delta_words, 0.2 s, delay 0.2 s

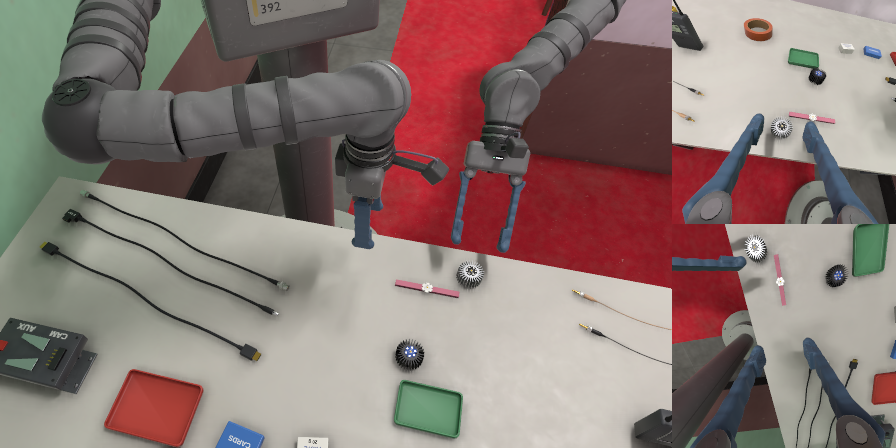R 36 653 469, 1 100 0, -23 0 -97, 60. L 233 734 485, -17 67 -72, -97 -1 23, 62. Camera 820, -2 82 58, 100 2 0

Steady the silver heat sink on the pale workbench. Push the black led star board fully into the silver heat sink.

R left 13 up 4 away 2 tipleft 1 L right 6 up 58 away 28 tipaway 0
